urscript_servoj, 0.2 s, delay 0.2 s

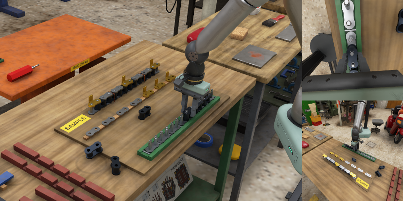R joints -9 28 -23 124 20 32 -80, 445 -73 53, 0 0 -100, 79 -61 0, 26. Torso joints 543. Camera 727 1237 887, -10 -85 -52, -99 7 8
servoj([-0.1600, 0.4807, -0.3929, 2.1673, 0.3435, 0.5532, -1.4038])
rq_move(196)
set_torso([0.543])

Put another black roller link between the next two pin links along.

servoj([-0.1875, 0.4720, -0.4246, 2.1664, 0.3544, 0.5704, -1.4137])
rq_move(177)
